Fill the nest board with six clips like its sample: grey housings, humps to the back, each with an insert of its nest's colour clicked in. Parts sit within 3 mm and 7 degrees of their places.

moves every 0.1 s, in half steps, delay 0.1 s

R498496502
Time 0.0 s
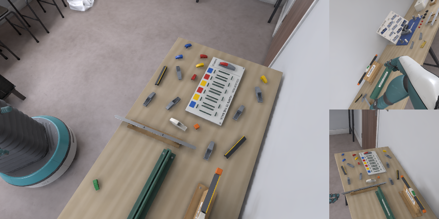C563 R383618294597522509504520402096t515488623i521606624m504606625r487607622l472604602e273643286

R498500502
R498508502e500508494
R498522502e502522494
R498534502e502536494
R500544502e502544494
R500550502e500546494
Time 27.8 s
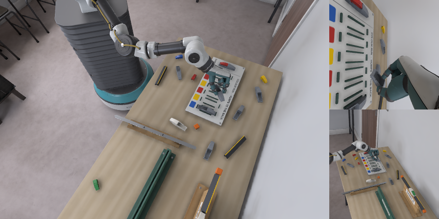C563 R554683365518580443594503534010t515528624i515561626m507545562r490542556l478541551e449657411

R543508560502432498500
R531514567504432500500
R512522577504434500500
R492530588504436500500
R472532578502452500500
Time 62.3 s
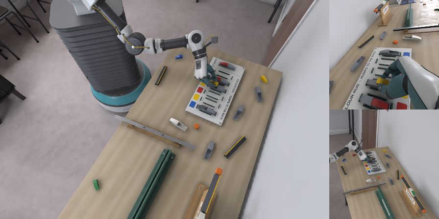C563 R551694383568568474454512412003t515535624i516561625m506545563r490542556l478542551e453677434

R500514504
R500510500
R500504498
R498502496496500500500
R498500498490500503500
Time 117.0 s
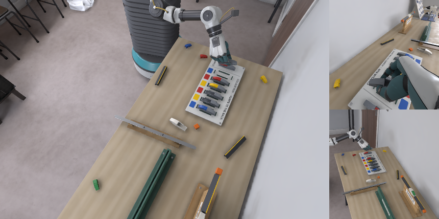C563 R566678403558581486477499403009t516529624i515562625m507544563r490543556l478542551e484665483

B513519485
B509514489
B505508494
hold
hold
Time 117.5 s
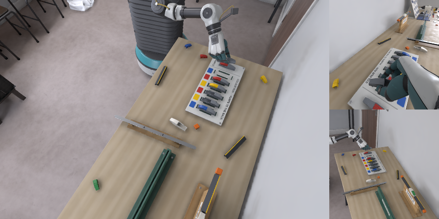C563 R565678405557581484473499404009t516529624i515562625m507544563r490543556l478542551e487665489

hold
hold
Rt500512497
hold
hold
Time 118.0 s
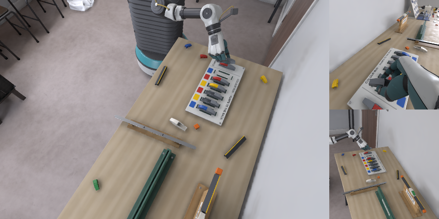C563 R565678405557581484473499404009t516530624i515562625m507544563r490543556l478542551e487665489

hold
R500508498500516500500
R502522496500532502500
R508542494500550504500
R510554492500556504500
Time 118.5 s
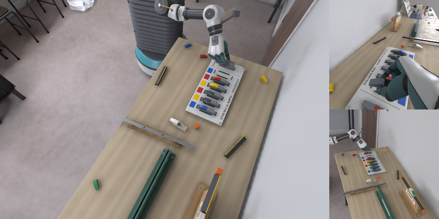C563 R565681403554581477461500408009t516530624i515562625m507545563r490543556l478542551e491667491

R510560494498550504500
R506554496498536504500
R502534498498520502500
hold
hold
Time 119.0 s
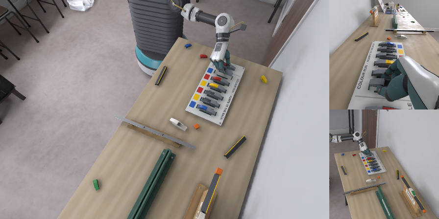C563 R567693401542582462435498424009t516530624i515562625m507545563r490543556l478542551e510668499

hold
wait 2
R492500500504490498500
R488504501508482496500
R488510499506484496500
R494514502
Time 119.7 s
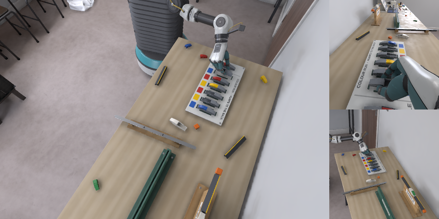C563 R566694401545582466439500421009t516530624i515562625m507545563r490543556l478542551e507668498

R500518504
R500516504500498500500
R504508500
R504502500500500498500t499512496
R504502500498500492500
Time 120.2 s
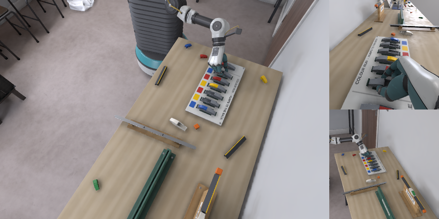C563 R566698401547582468442502419009t516530624i515562625m507545563r490543556l478542551e505669498

R500506502495500488500
R496506502496500492500
Rt502511497
R498504502500500500500
hold
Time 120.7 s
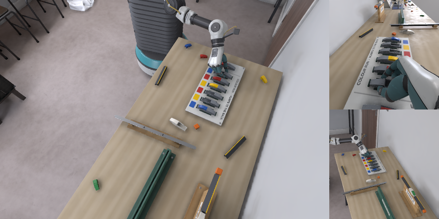C563 R567699400551579466442503419008t514530624i516561625m507545563r490543556l478542551e504671498

hold
R498496502500500500500
hold
hold
hold
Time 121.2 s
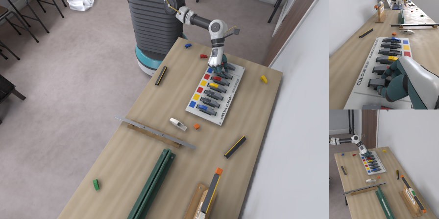C563 R567699400551579466442502419009t514529624i516561625m507545563r490543556l478542551e504671498

hold
hold
R498494502t502512497i501491498
hold
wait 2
Rt501507498i501494498
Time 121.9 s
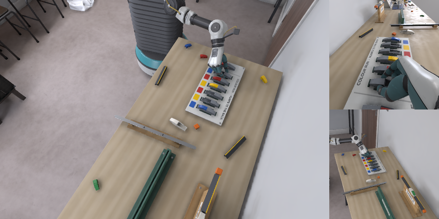C563 R567699400551579466442503419008t515530624i515562626m507544563r490543556l478542551e503671498

Rt500501500i500499500
Rt500498500i500502500
Rt500496500i500503500
R498496504t500496500i500504500
hold
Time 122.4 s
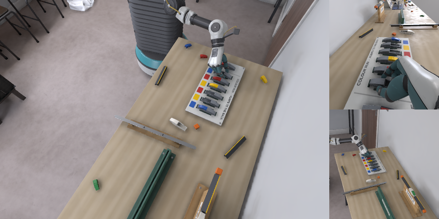C563 R567699400551579466442503419012t515528624i515565626m507544563r490543556l478542551e503671498

Rt500499500i500503500m500499505r500499502l500500502
Ri500501499m500498507r500498506l501498505
R498490502m500499507r500499504l500499503
R500476504m500500506r500497504l501498505
R497460512502498506500m500501504r500498504
